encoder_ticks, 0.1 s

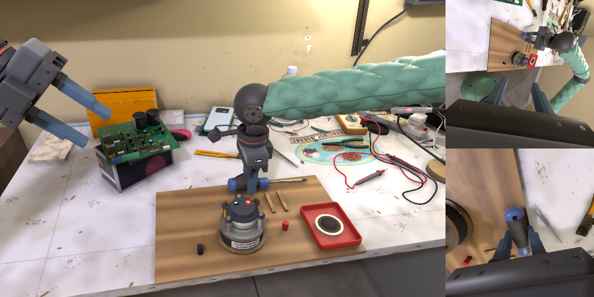R joints 110 49 -117 103 100 -76 -18, 784 -282 786, -1 0 -100, 93 -37 -1, 32. L joints 104 38 -89 92 -41 74 31, 774 31 1041, -26 -66 -71, -25 -66 71, 50. Torso joints 452. Camera 342 65 1261, 71 -43 -56, -52 -86 1
3297,2606,721,3220,3187,1181,1840,32,3232,2486,1034,3099,1579,2889,2403,50,452

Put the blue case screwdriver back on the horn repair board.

3297,2605,721,3220,3186,1182,1840,46,3232,2486,1034,3099,1579,2889,2403,50,452
